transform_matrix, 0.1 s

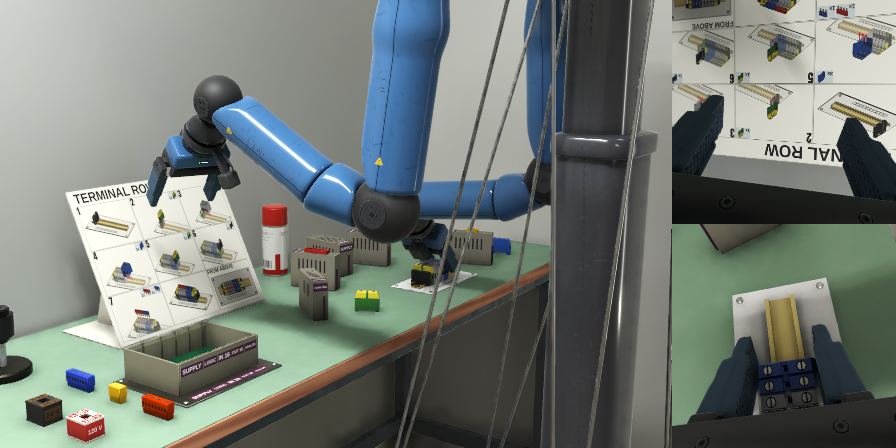R 357 -373 37, 1 -71 -71, -100 -1 0, 46. L 532 215 248, 63 -23 -74, 34 94 0, 94. Base. Camera -564 1248 490, 59 -79 -20, -80 -60 0
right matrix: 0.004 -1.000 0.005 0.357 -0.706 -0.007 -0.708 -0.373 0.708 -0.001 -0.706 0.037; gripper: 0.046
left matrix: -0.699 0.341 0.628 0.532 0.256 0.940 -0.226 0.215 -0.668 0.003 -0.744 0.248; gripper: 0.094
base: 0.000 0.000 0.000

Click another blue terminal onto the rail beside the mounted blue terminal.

right matrix: 0.005 -1.000 0.006 0.357 -0.706 -0.008 -0.708 -0.372 0.708 -0.001 -0.706 0.038; gripper: 0.062
left matrix: -0.699 0.341 0.628 0.532 0.256 0.940 -0.226 0.216 -0.668 0.003 -0.744 0.248
